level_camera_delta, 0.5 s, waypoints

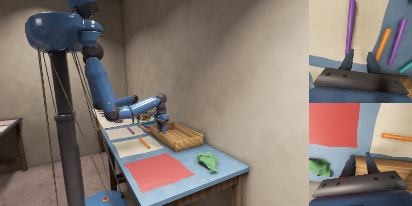R 35 389 1115, 0 100 0, -67 0 74, 32. L -193 449 1573, 0 100 0, 90 0 43, 40. Base. Camera 541, -1 17 99, 100 4 0

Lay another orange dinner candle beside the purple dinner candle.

R499500500 L500500501501500500500 B522500500
